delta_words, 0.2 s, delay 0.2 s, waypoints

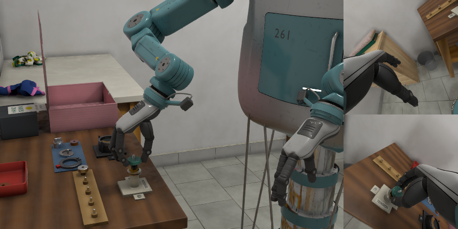R -88 426 913, 0 100 0, -95 0 -30, 29, tips 15 23 125, 24 67 126, 7 68 126. L 241 406 742, 0 100 0, 75 0 66, 96, tips 15 12 123, 21 -106 124, 4 -106 125. Camera 1306, 0 33 94, 100 0 0

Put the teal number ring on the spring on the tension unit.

R right 0 tipaway 0 open 11t500494500i500508500m500508500 L right 0
